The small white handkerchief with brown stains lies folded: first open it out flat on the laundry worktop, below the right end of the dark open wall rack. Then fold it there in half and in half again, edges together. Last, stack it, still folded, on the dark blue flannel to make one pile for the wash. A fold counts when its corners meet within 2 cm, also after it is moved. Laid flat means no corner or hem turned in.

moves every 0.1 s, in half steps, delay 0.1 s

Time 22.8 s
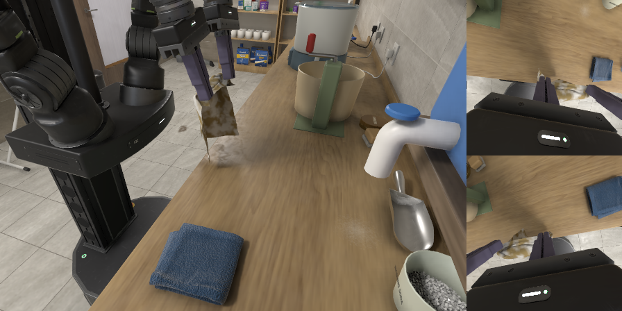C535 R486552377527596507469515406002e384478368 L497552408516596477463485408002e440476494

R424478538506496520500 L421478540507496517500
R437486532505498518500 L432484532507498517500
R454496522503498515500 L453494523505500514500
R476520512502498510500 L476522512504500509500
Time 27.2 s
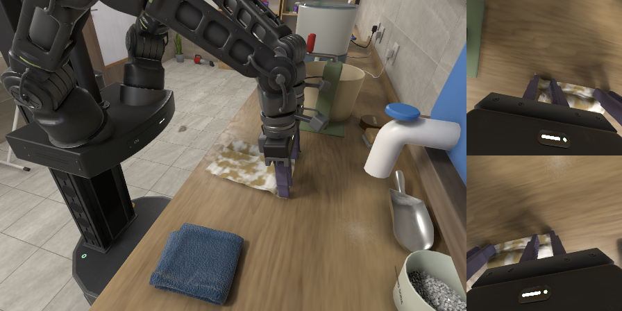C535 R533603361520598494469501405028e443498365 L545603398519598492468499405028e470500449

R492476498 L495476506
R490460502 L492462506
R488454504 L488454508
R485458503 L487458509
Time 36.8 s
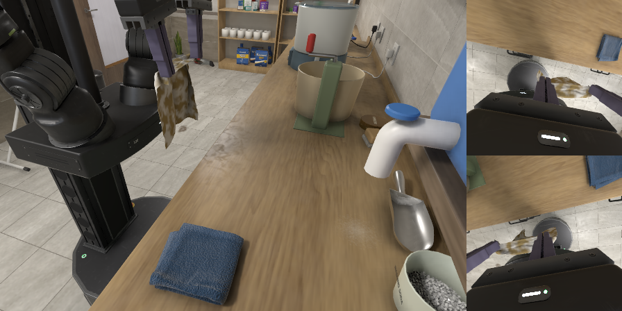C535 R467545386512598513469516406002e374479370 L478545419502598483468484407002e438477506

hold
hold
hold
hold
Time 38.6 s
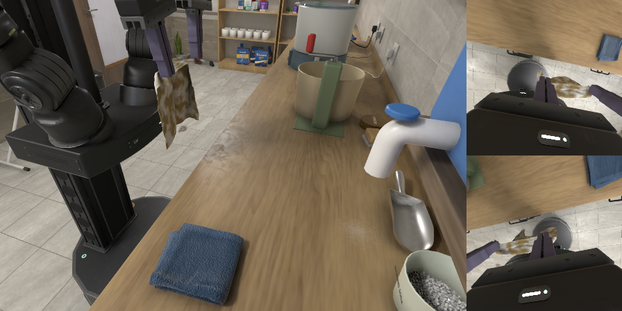C535 R467545386512598513469516406002e374479370 L478545419502598483468484407002e438477506

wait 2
R510496493496496491500 L512498496498504490500
R522496490494490480500 L523496491494508480500
R528494488492488474500 L530496491490510475500
R533492487490488471500 L536494489490512471500
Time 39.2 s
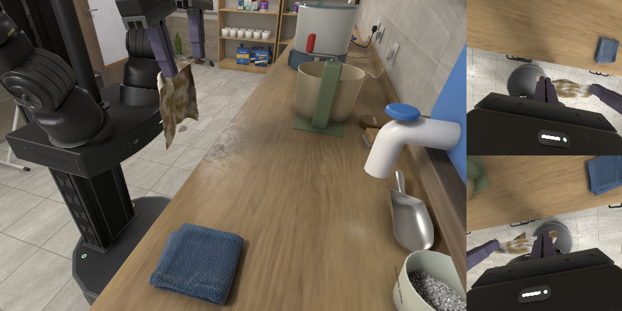C535 R469544385518598511474516405002e372480371 L480544418508598480464484408002e437478507

R537494487490488468500 L540492487487514467500
R542492483492486464500 L541492486486514466500
R545492484491486462500 L544494486483514465500
R543492485493486461500 L544494486483514465500e500516539
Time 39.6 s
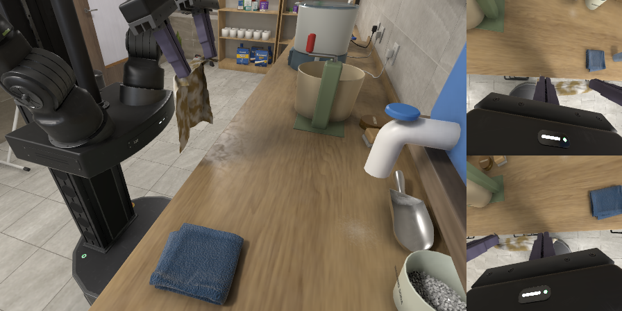C535 R477543382540591509487515402002e366482371 L488543415527591469452485414002e436480513

R541492486494486463500 L545492488483514468500
R540492484495486465500 L543492488481514469500
R537492484496488466500 L538494488482512471500
R531492486497490471500 L534494489485512474500
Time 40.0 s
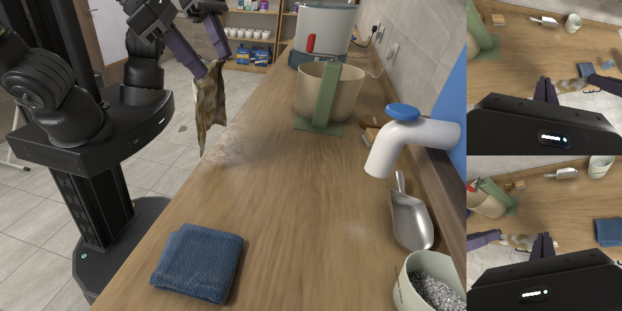C535 R486542380560580510499513401002e361484370 L497542412542580456441487420002e435483521

R526494489497492475500 L529494492488510479500
R522496490498492480500 L524496496489506484500
R513496494499496488500 L515498497493504490500
hold
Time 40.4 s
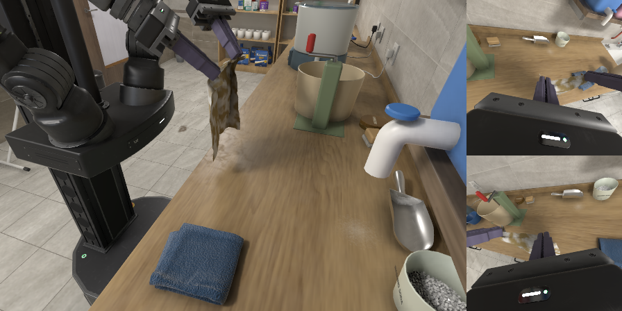C535 R493541377574565515510510401002e359486367 L504541410551565443432489427002e434485524

R499498498499500498500
hold
hold
hold
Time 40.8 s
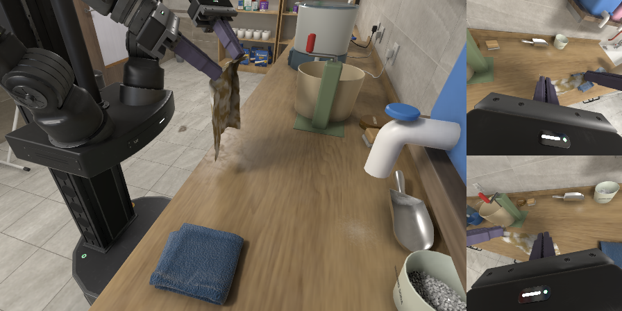C535 R494541377576564515511510401002e359487367 L505541410551563442431489428002e434485524

hold
hold
hold
hold
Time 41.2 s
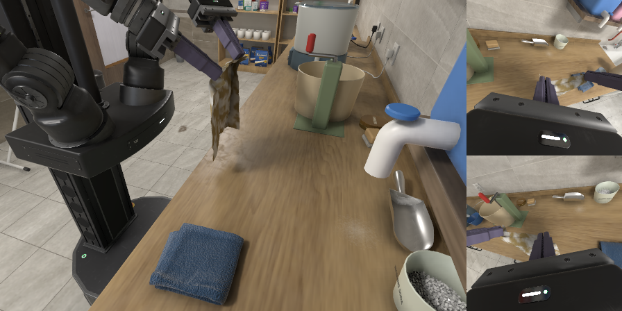C535 R494541377576564515511510401002e359487367 L505541410551563442431489428002e434485525

hold
hold
hold
hold
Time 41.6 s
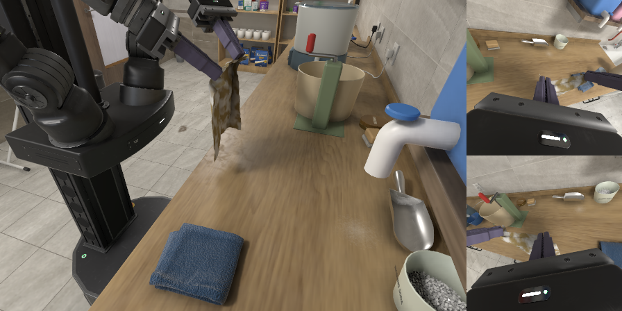C535 R494541377576564515511510401002e359487367 L505541410551563442431489428002e434485525

hold
hold
hold
hold
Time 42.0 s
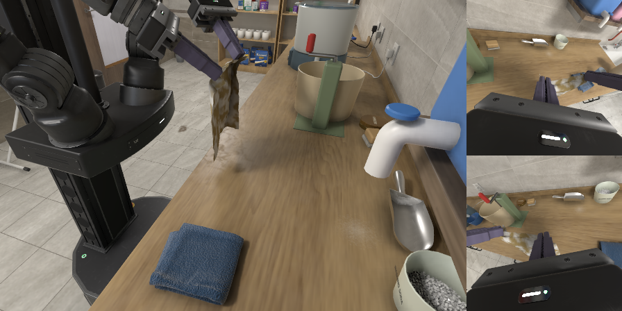C535 R494541377576564515511510401002e359487367 L505541410551563442431489428002e434485525

hold
hold
hold
hold
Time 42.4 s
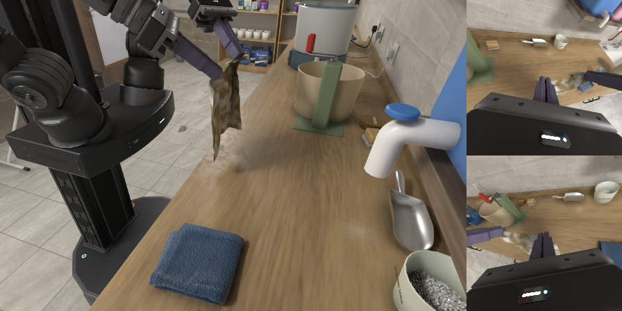C535 R494541377576564515511510401002e359487367 L505541410551563442431489428002e434485525

hold
hold
hold
hold
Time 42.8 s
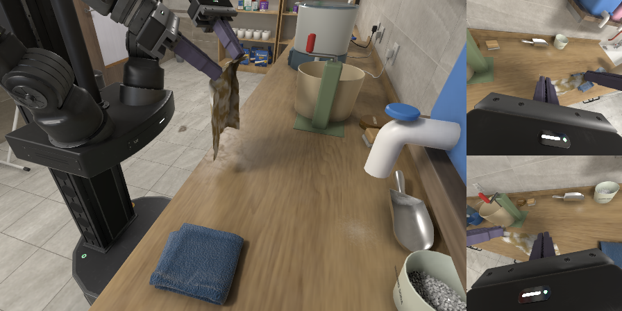C535 R494541377576564515511510401002e359487367 L505541410551563442431489428002e434485525

hold
hold
hold
hold
hold
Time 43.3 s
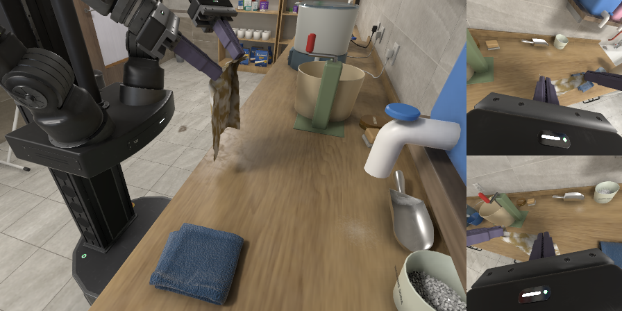C535 R494541377576564515511510401002e359487367 L505541410551563442431489428002e434485525

hold
hold
hold
hold
hold
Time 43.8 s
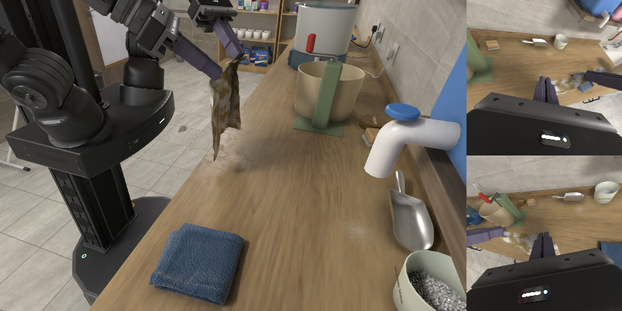C535 R494541377576564515511510401002e359487367 L505541410551563442431489428002e434485525

hold
hold
hold
R489496505500494507500 L482498510505490507500
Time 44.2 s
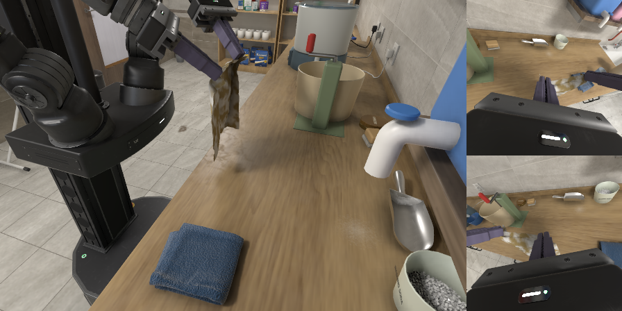C535 R494541377576564515511510401002e359487367 L505541410551563442431489428002e434485525

R482496513499486516500 L463498521509480513500
R475498517498482521500 L451498527513476518500
R472500519497480524500 L446500528514474520500
R470498520495478525500 L440500529513472523500
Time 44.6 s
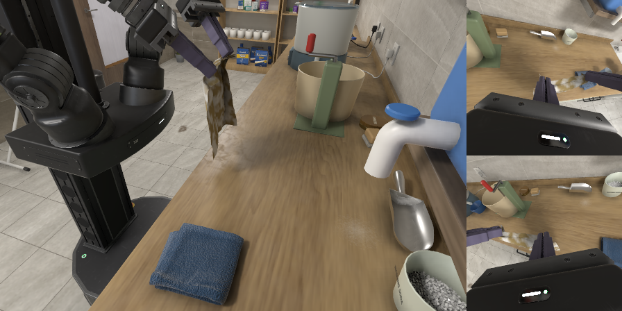C535 R490541380565572522520512403002e360486365 L496540414552572453444488418002e433485525

R467498523495476525500 L437502532512470524500
R460506530494474526500 L425510535511464526500
R455516534493472525500 L416518536509462528500
R458526531492474523500 L423526533507466524500
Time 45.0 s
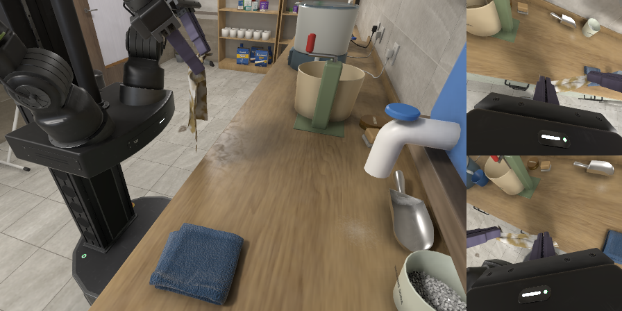C535 R482542386546584530536513408002e366484364 L481542421547583471468486406002e432484523

R467536526492480520500 L436538527505472521500
R480550514495488513500 L463552516503484515500e509496492
R492564503496496508500 L487566506504496509500
R499578498496500505500 L498582501503500508500
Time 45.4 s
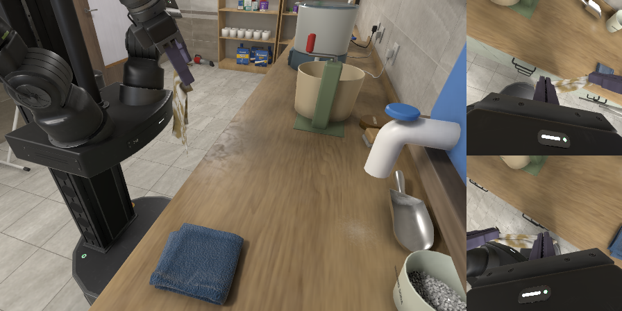C535 R476550391532590531545515412002e371482363 L470549425541589480485485402002e432483522

R501590497498500504500 L499592503
R501590497498500504500 L499592503501500504500
R501584494498502504500 L503586501502502506500
R507572483496508505500 L515574490500506507500
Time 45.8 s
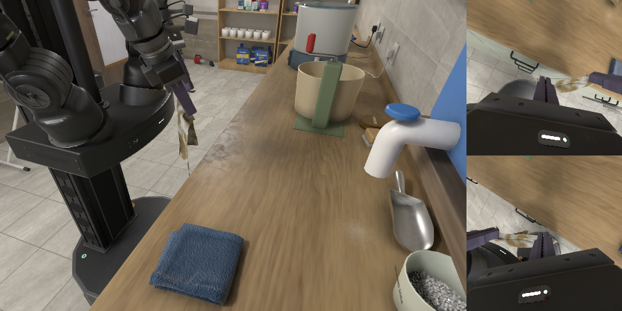C535 R476571391528591530545515412002e377480364 L471570425537591481486486402002e433481517

R517562469495516506500 L530564477501510509500
R526554457496524508500 L548556464502516510500
R532550448496530508500 L561552458501520509500
R529552451497536507500 L564552458500520507500
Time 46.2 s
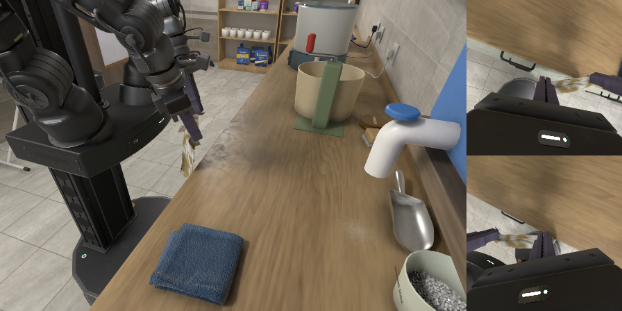C535 R481584384526593525531516406002e388479364 L479584418529594480478486403002e437477504

R526552457496538505500 L560554463501522504500
R528544463498538504500 L562548467501520504500
R532536468498536504500 L567538471499516503500
R543524468498530504500 L574526470501508502500
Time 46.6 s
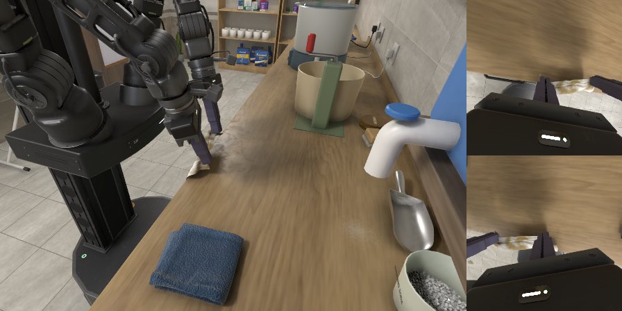C535 R487595376527595517504516401002e400479365 L492594410521595477465485407002e447476486

R558514467498522504500 L583516469501502502500
R571508465499520503500 L594510467502500503500
R583506465499518503500 L600508465502500503500
R591504463499516503500 L601506467501500502500
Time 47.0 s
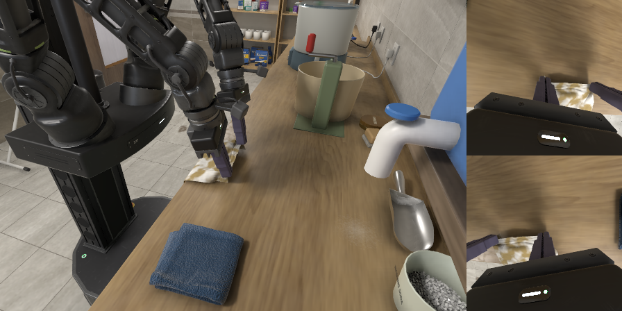C535 R501598369527596512486516402002e414481365 L511598402518596478464485408002e458482475

R593504462499514503500 L601506467499500503500
R590502465499512503500 L595506468
R582502468499512503500 L588504473501498502500
R569502474498510501500 L575502478
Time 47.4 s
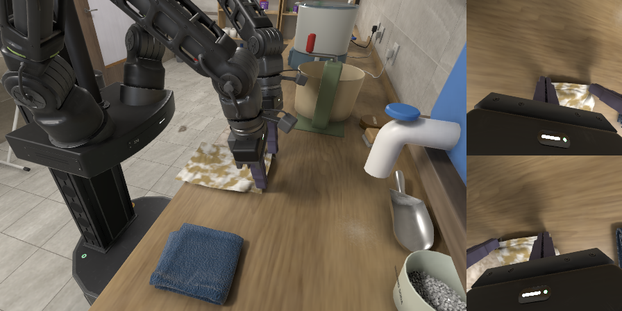C535 R519599362525596510478516404002e431488366 L529599395515596478464484408002e471492467

R554500480498508501500 L558504482
R530498487 L533502492
R508498494499502498500
L502500503500500500500
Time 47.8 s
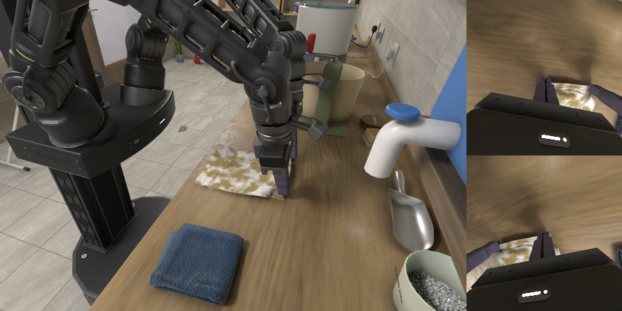C535 R531600358524597509472515405002e441495367 L542600391514597478466484407002e478499462

L502500503
hold
hold
R499502498496500501500 L502504503503500498500
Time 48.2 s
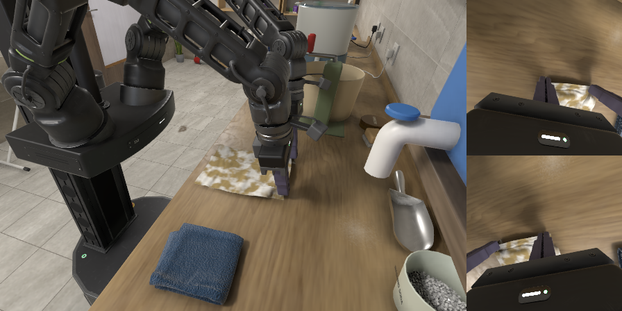C535 R531600358524597509472516405002e441495367 L542600391514597478466484407002e478500462

R499508498494502502500 L504510502507500495500
R501510497492502503500 L504512502509498496500
R501508497490502502506 L502510503509498496510
R499506498491502501500 L502508506509498496507
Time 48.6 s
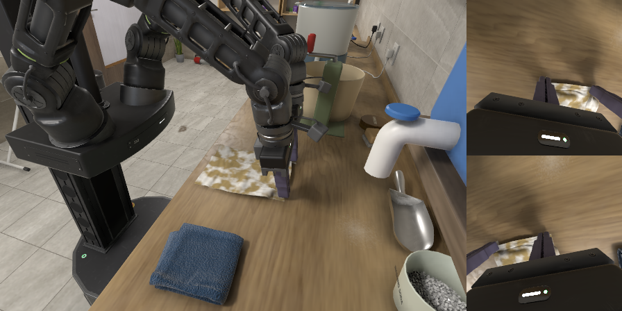C535 R531602357523597504471511405002e442495368 L542602390516597483466489406002e478501459

R495502496492502503512 L503504508508498497512
R494500492492502503500 L504502512508498497500
R495500493492502503513 L502500510508500497509
R493502490492502503500 L502500510508500497500
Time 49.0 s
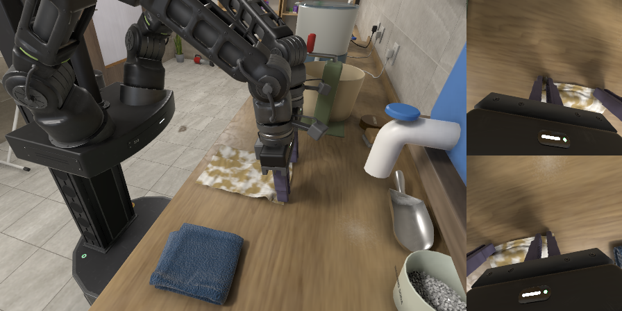C535 R531603356521598498469505405018e443495371 L543603392518598489467495406015e477501456

R495502489494500502507 L504500512505498497509
R495500489494500502500 L502502513503498498500
R494498492 L500500510504500499500
R493486497 L498488508
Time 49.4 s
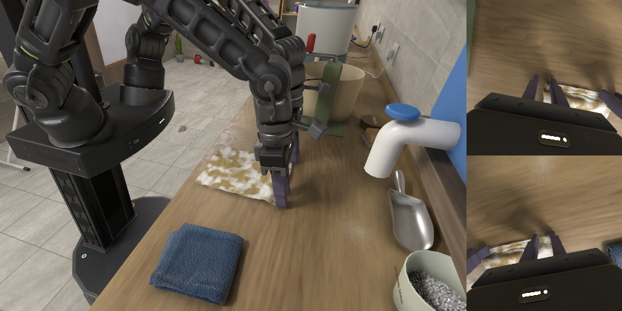C535 R530603353520598494468500405028e444495373 L544603394520598492468499405029e476501455

R493472500 L496474505
R491460504 L492460506
R489458505500502500512 L488456508
R487466506501508502500 L486458515500504500500
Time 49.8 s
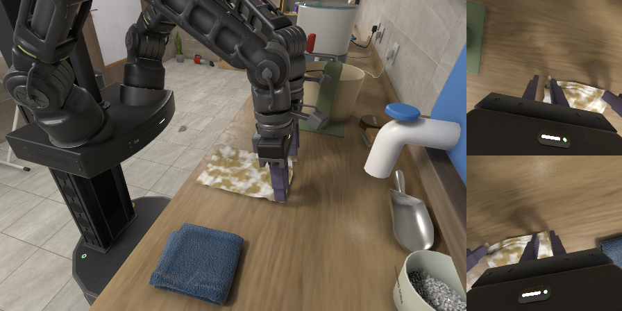C535 R528597353520598494468500405028e441493373 L543597395520598493468500405029e475499456

R487476509499516503523 L484466526500508500500
R486482512501528504500 L482468537500516500500
R484484516503538505526 L480468548500522500500
R481486518505546507500 L478470556500526500500
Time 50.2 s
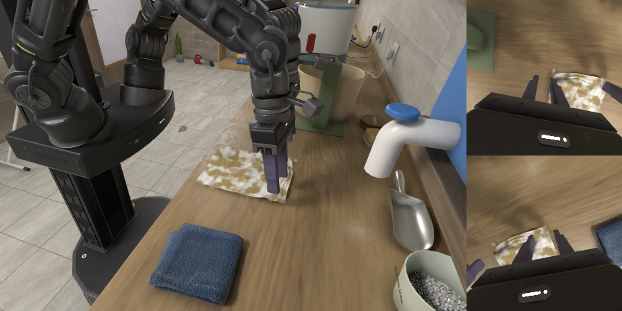C535 R526592355516598492453500412051e439490375 L539589402519598492459500409029e471493463

R480488521506550508519e512502531 L477474558500528500500
R482492520506550508500 L477478558500528500500
R482496520505546507508 L475484556501528502500
R481498518505544504500 L474488550501528502500
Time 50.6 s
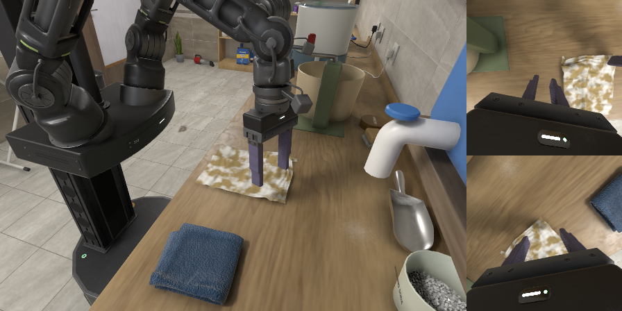C535 R522590359507599491424500435079e440490381 L535584414518598487441500419029e467486476

R479500519505544504506 L474492547500526500500
R479502519504546502500 L474492547500528500500
R480504521506546501506 L474494550499530498500
R480504521506546501500 L474494550497530499500
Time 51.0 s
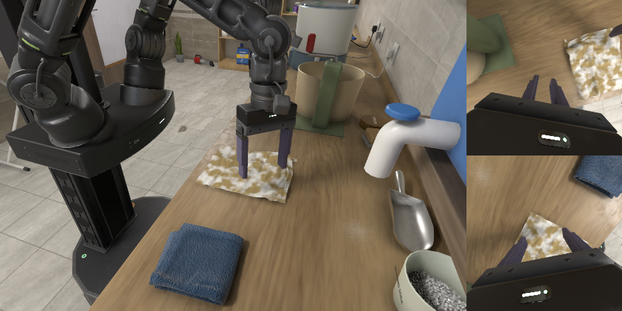C535 R518590364503600493406500465091e440489385 L529582425515598484425500434029e462483487

R479506522506546501506 L471494547497530499500
R482506523506546501500 L473496545499530498500
R480506521506544501506 L475496544499530498500
R482506520504540499500 L477496540497528499500
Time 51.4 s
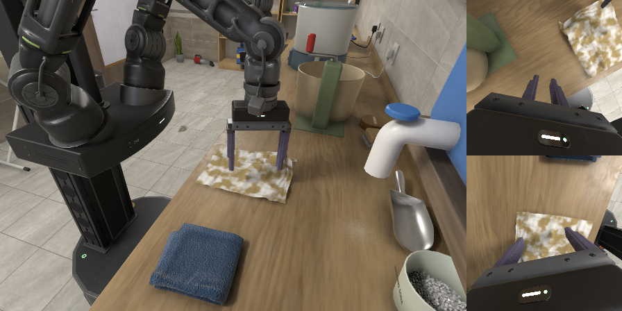C535 R514592368500600497400500500103e439488388 L524582435512597479412500453029e456481497

R485506517504536499505 L476496536498524501500
R487504514502528499500 L480496531500520500500
R488504511502522499500 L484496523499516498500
R492500506502514499500 L491498511498510501500
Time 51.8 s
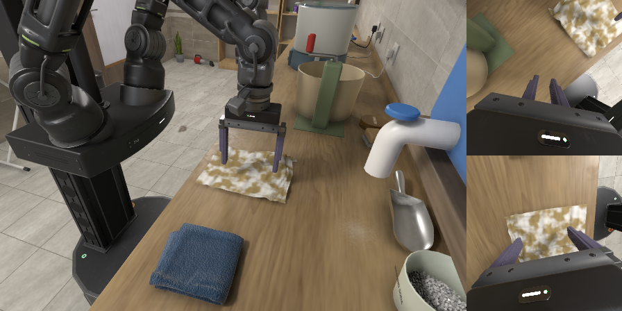C535 R511593372500600499403500525110e438487390 L520581443508597476405500469029e450480502

hold
L500500500500500500500
hold
hold
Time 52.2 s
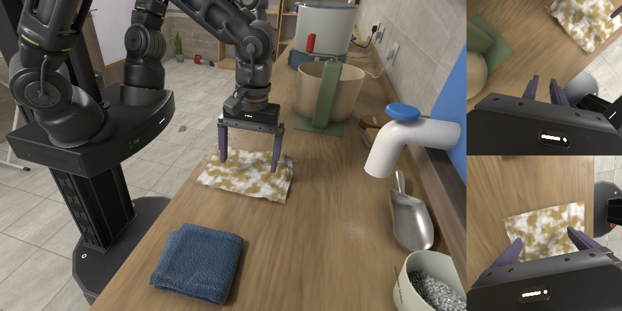C535 R511593372500600500404500529110e437487390 L519581444507596475404500472029e450480503

hold
L497498499
R499500498
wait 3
R497512499
R497526499
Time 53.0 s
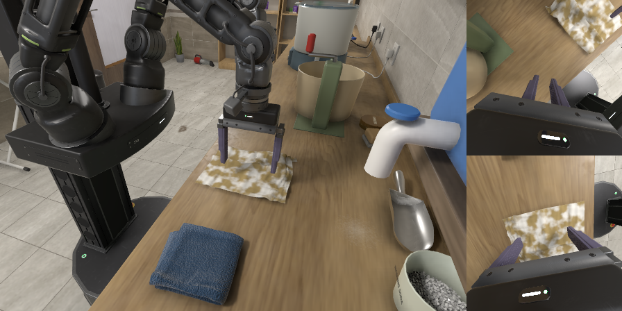C535 R511593372500600500404500529110e437487390 L519581444507596475404500472029e449479503

R499530498
R499528498
R497526499
R497520502
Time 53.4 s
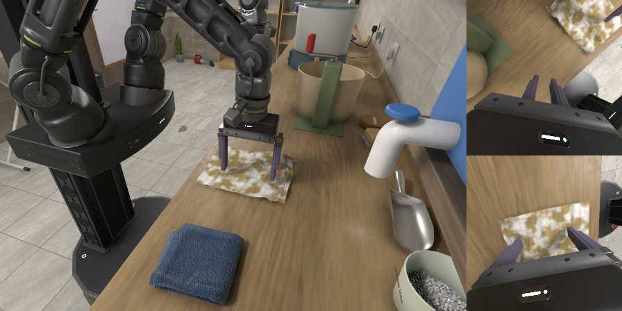C535 R511600372500600500404500529110e440489390 L519581444507596475404500472029e449479503

R498514501
R497508499
R497504499500496500500
R498502501500490500500
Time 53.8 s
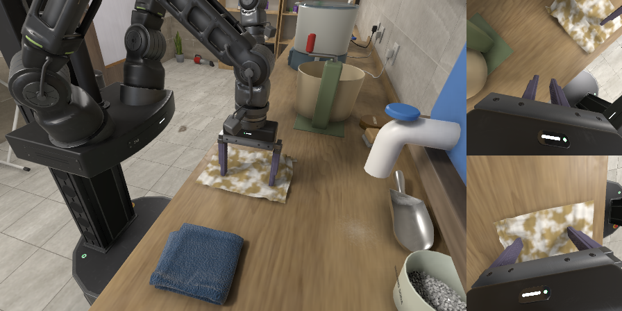C535 R511603372500600500404500529110e441490390 L519581444507596475404500472029e449479503

R498502501500482500500
R498502504500476500500
R496502505500472500500
R496502505500468500500
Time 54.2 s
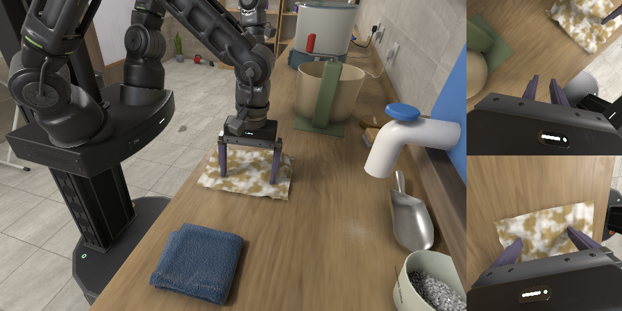C535 R511603373500600500401500517110e441490389 L519581444507596475404500472029e450479503

R496502505500466500500
R496502505500468500500
R496502505500468500500
R495502506500468500500
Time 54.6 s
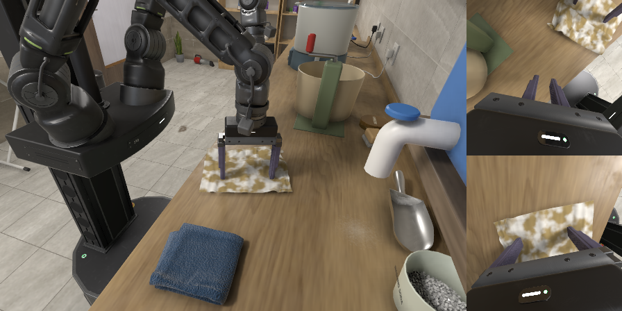C535 R511603374500600500400500493110e441490388 L519581444507596475404500472029e450480503

R493502507500468500500
R492502510500466500500
R492502510500466500500
R491502511500466500500
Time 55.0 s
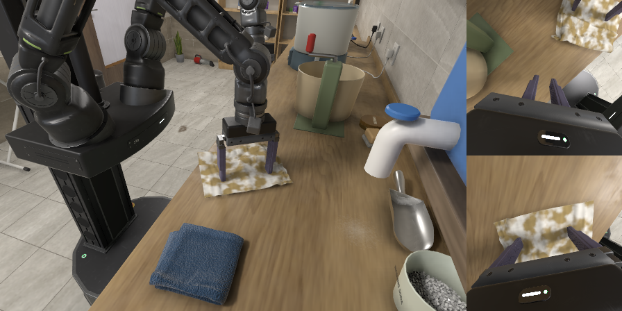C535 R510603376500600500405500470110e440489386 L519581444507596475404500472029e450479503

R490502510500466500500
R488502511500468500500
R488502511500468500500
R485502510500468500500
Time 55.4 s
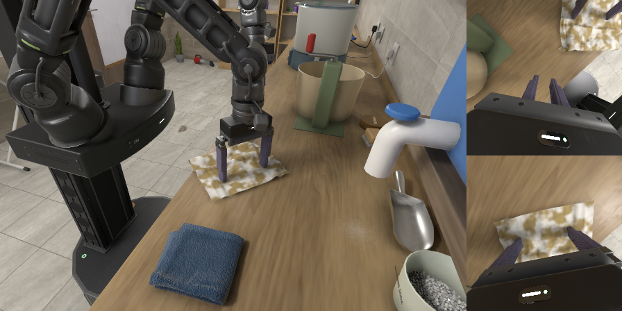C535 R509603378500600500415500447110e438488385 L519581444507596475404500472029e450479503

R484502511500468500500
R482502513500468500500
R480502514500470500500
R477502513501472502500
